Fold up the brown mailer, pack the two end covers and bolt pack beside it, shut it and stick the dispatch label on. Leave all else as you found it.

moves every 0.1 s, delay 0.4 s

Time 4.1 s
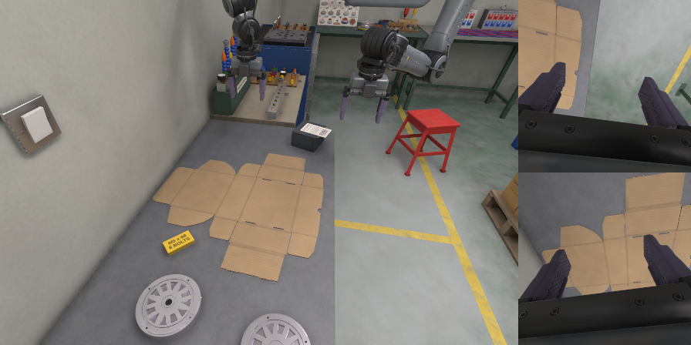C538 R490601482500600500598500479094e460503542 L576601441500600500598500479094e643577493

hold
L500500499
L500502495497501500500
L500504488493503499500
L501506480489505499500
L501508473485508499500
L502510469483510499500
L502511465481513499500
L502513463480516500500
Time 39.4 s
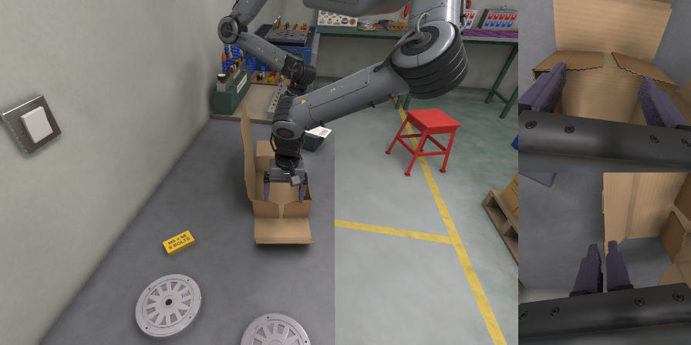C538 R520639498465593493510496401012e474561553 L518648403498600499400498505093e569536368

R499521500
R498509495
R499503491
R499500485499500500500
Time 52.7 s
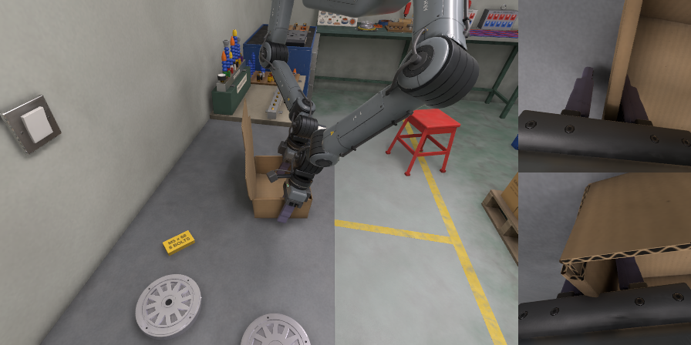C538 R520665461467593514491511401030e514580533 L516665401466594489500511599030e575541369

R496502504502501505530 L497505492498500505530
R496494501501500505500 L497496495499500505500
R496485498499500504500 L497486497500501506500
R497477497497499503500 L497478500502502504500
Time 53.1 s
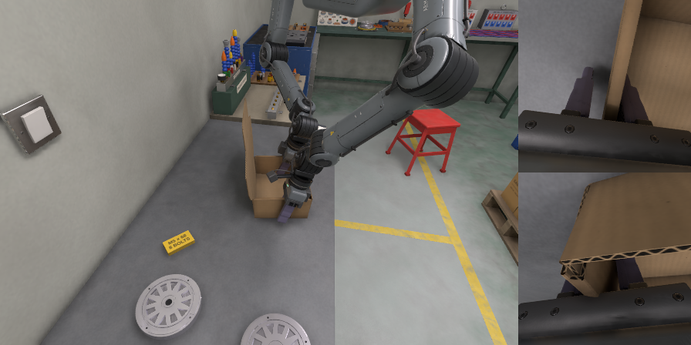C538 R520665461467593514491511401030e514580533 L516665401467594489500512599030e575541369

R499469497496499499500 L498471501504502499500
R499465499495499496500 L498464499504502496500
R498463500495498494500 L498462499505502494500
R502465502495498494500 L501466497506499494516e503476490
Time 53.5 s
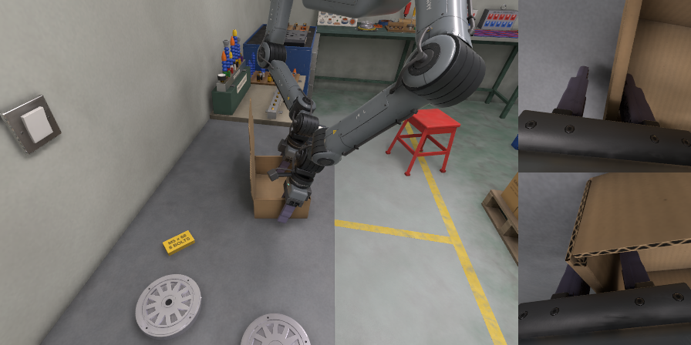C538 R519662461465593513491510401045e511580533 L516662400464593490501511599048e577539368

R517479506497497495500 L509479485510487496500
R533494510500497496500 L519492473514475498500
R542501511501497497500 L524498467516470499500
R541501512500496497500 L523499467516469499500
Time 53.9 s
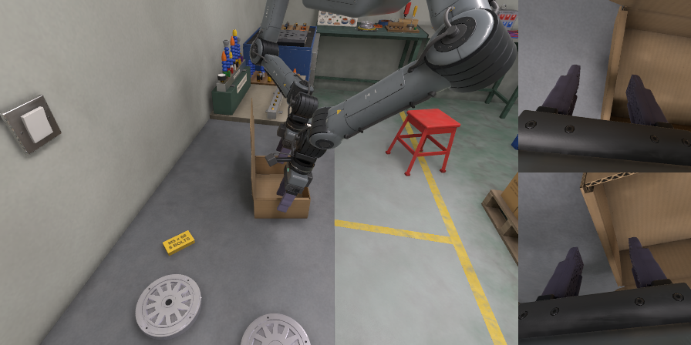C538 R518646460470595505494503400060e504578540 L516646401469595498504504600060e580530362

R538501513500496497500 L520498468516469499500
R540501514501497497500 L521498468516469499500
R541500512501497496500 L523499467515469499500
R540500512500496496500 L522498467515469499500
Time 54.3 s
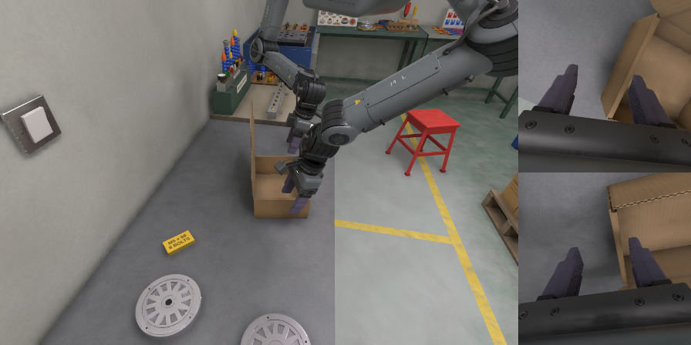C538 R531641464476597502498501400060e505578543 L522640391472596507473485595073e592523359

R539500513500496497500 L520498468516469499500
R539500512501497497500 L521498468516469499500
R540500512501497496500 L521498467515469500500
R540500513501496496500 L521497466515469500500
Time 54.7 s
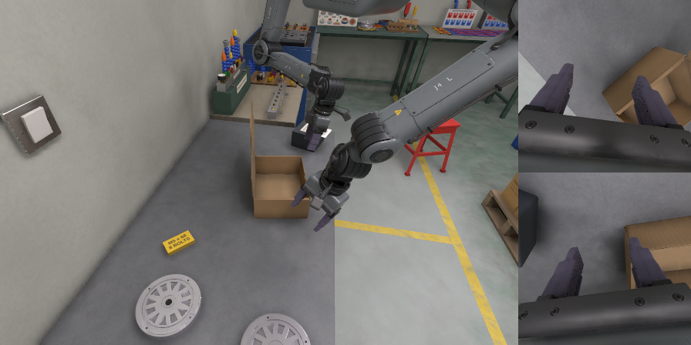C538 R549641470480598501504502400060e509579542 L532639376468593516432466565076e605519359

R539500513500496497500 L521498467516469499500
R539501512500496497500 L520497466516469499500
R540500512501497496500 L521498466516469499500
R540500513501497496500 L521498466516469499500
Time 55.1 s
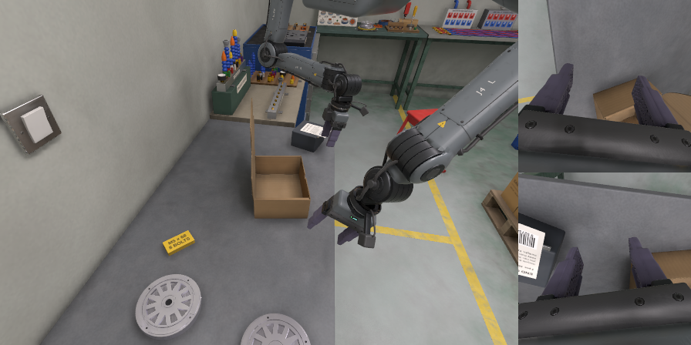C538 R566640475485599500509502400060e514580541 L541638361460589521412456516076e614516360

R540500513500496496500 L521498466515469499500
R539500513500496497500 L521497466515469499500
R540499513501496497500 L521497465516469499500
R540499512501496496500 L522498465516469499500
